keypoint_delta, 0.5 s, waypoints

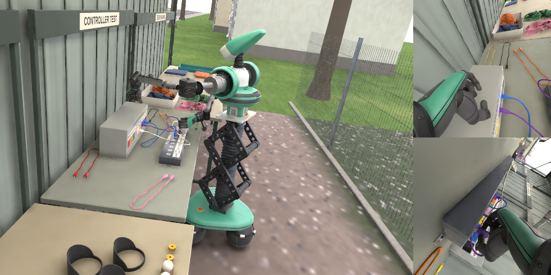R -103 756 2108, -96 25 13, -11 11 -99, 1, tips 19 35 106, 18 58 108, 7 45 62, -10 43 56, -22 42 51. L -347 606 2008, 26 95 16, 55 -1 -84, 14, tips 17 -26 106, 17 -68 108, 6 -43 74, -10 -41 66, -21 -39 60. Base. Camera 1646, 5 36 93, 99 -13 0

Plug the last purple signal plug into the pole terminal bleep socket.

R502502502500502494501501503t502523486i506476480m500500501r500500500l500500500 L499499500503500497498500504t500500500i500500500m500500500r500501499l500500500 B500500500
